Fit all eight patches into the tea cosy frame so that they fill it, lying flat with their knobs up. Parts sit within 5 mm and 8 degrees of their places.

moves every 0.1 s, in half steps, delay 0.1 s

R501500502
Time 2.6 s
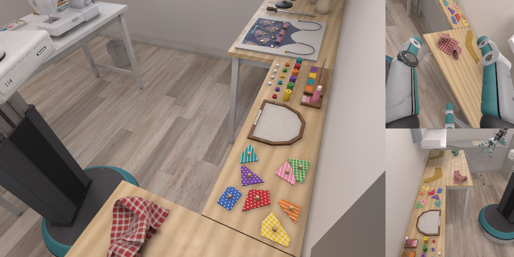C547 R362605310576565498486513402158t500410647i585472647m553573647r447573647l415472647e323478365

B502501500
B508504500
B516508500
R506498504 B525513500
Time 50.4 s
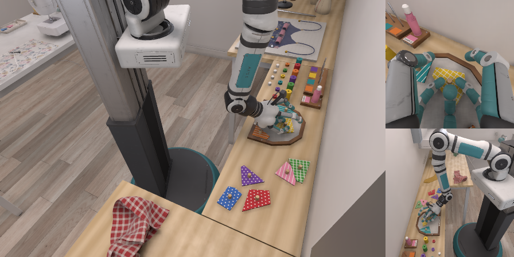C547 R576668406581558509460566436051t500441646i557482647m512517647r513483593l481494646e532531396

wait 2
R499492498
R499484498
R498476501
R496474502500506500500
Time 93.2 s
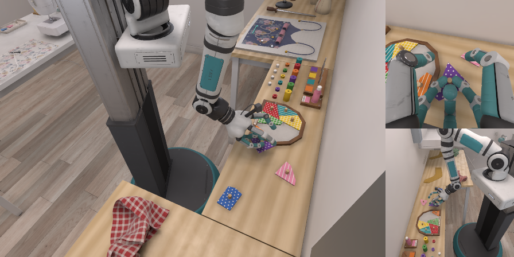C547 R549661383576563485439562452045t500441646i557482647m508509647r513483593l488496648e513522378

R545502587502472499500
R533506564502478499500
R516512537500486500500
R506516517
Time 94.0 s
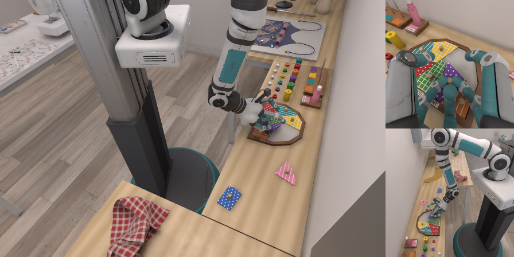C547 R560665405578563504453563438045t500441646i557482647m508509647r513483593l488496648e527527391

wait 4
R497500499
hold
R499498498
R499498498
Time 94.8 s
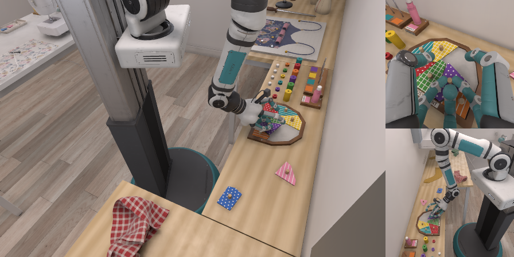C547 R560666405578563504453563438045t500441646i557482647m508509647r513483593l488496648e527527391

hold
hold
R500500500505496502500
R499500498510490502500
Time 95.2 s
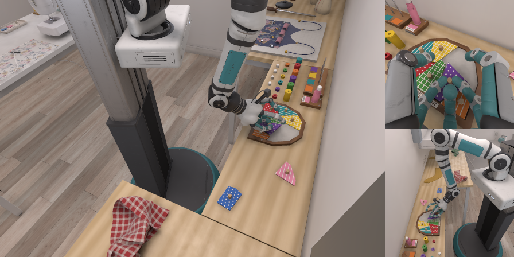C547 R560666405578563505453563439045t500441646i557482647m508509647r513483593l488496648e527527391

R498500496512490501500
R497502499513494503500
R497506499
R500506500
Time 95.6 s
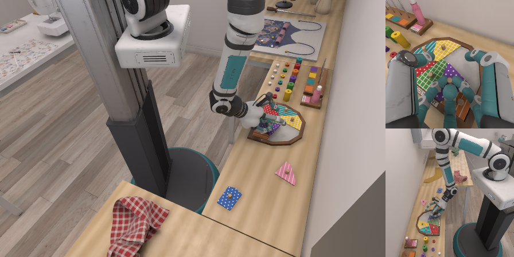C547 R560667404576563514455567442045t500441646i557482647m508509647r513483593l488496648e523526387

R498504501
R498502501
R496502502
hold
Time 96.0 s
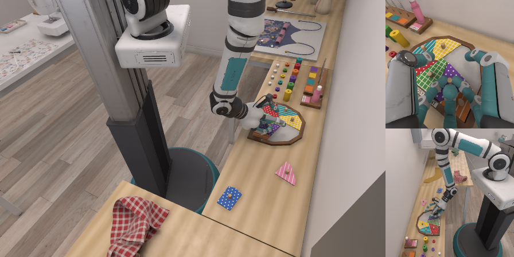C547 R560668405576563515455568442045t500441646i557482647m508509647r513483593l488496648e523528386

R496498502
R497498504
hold
hold
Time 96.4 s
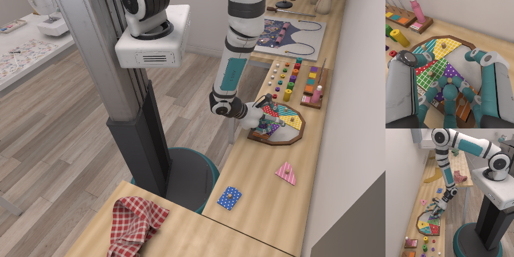C547 R560668405576563515455567442045t500441646i557482647m508509647r513483593l488496648e524528386

hold
Rm503505500l494498500
hold
Rm504505500
Rm504505500l494498500
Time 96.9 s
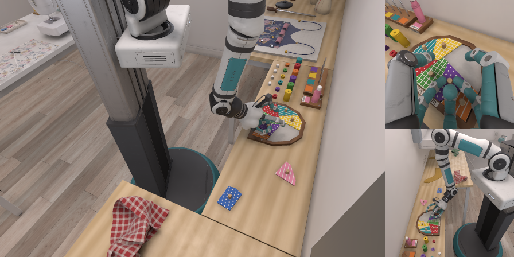C547 R560668405576563515455567442048t500441646i557482647m510513646r513483593l484495647e524528386

Rm502503500l497499500
hold
hold
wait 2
R497492499500498500500
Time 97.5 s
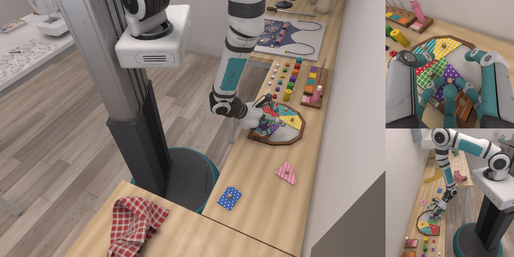C547 R560668405576563515455568442051t500441646i557482647m512516646r513483593l481494647e524528386

R497486499497498499500l500500499
R498480496495496498500
R499476489495496498500
R502480468496496500500
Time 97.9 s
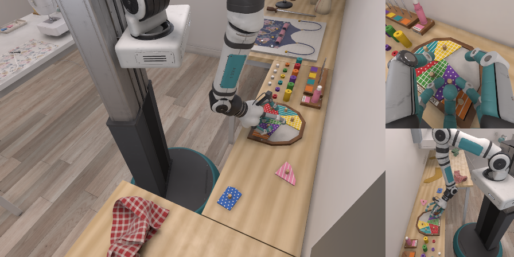C547 R560665405576563515457566439051t500441646i557482647m512516646r513483593l481494646e523526386

R504486446494498501500
R507492418492500502500
R508496397494500501500
R509498385496502502500
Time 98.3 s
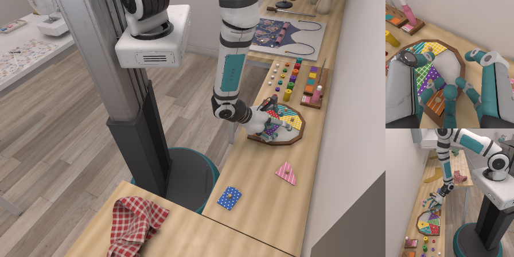C547 R561663390575564513457563435051t500441646i557482647m512516646r513483593l481494646e516521382

R510498383496504502500
R510498387497504504500
R508498397497504504500
R507500420499504503500
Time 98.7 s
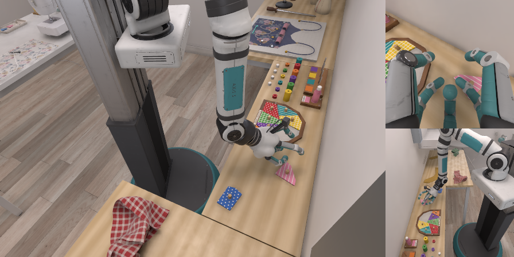C547 R563663365574566510455561435051t500441646i557482647m512516646r513483593l481494646e507521374

R504500446499504503500
R501500470
R501500488
hold
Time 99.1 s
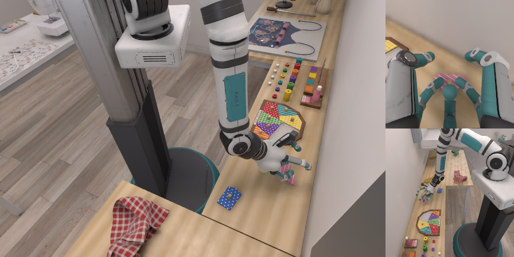C547 R564663354574567508452560436051t500441646i557482647m512516646r513483593l481494646e504523370

hold
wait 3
R499496503
hold
R497498504
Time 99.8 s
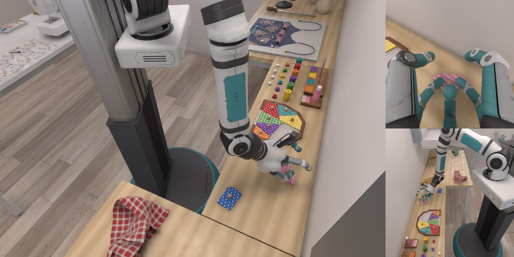C547 R565663354574567508452560436051t500441646i557482647m512516646r513483593l481494646e504523370

hold
hold
R498508501
R499518503
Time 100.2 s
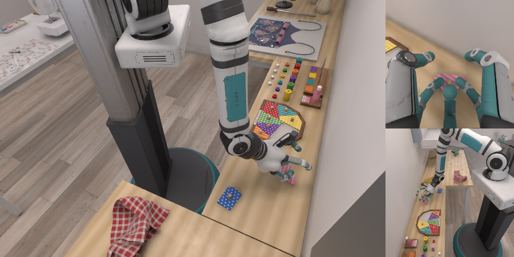C547 R564663354574567508452560436051t500441646i557482647m512516646r513483593l481494646e504523370

R499522503
R498520501
R498514501
R498510501
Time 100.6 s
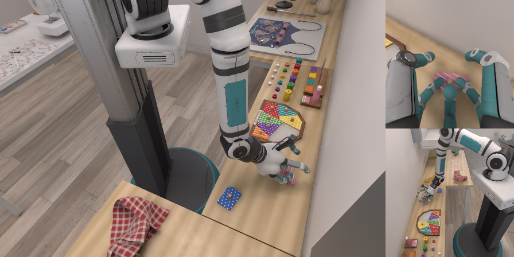C547 R565668354574567508452560436051t500441646i557482647m512516646r513483593l481494646e505527369

hold
hold
hold
R497498504m496495500l506502500
hold
